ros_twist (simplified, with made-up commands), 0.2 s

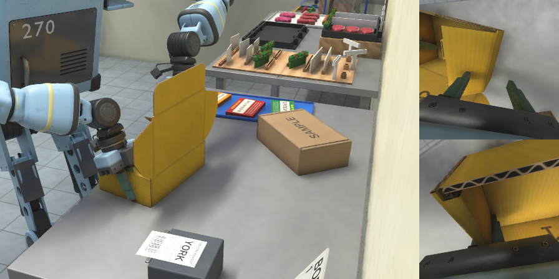R 487 -72 22, 39 8 -92, -22 98 -1, 9. L 415 176 115, 25 -23 -94, -18 94 -27, 77. Base. Camera 1294 -691 659, -60 67 -44, 73 68 2

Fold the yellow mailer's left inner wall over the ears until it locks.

right_twist: {linear: {x: 0.000, y: 0.000, z: 0.000}, angular: {x: 0.00, y: 0.00, z: 0.00}}
right_gripper: {position: 0.007}
left_twist: {linear: {x: 0.048, y: -0.109, z: -0.125}, angular: {x: 0.36, y: -0.14, z: 0.03}}
left_gripper: {position: 0.080}
cmd_vel: {linear: {x: 0.000, y: 0.000}, angular: {z: 0.00}}
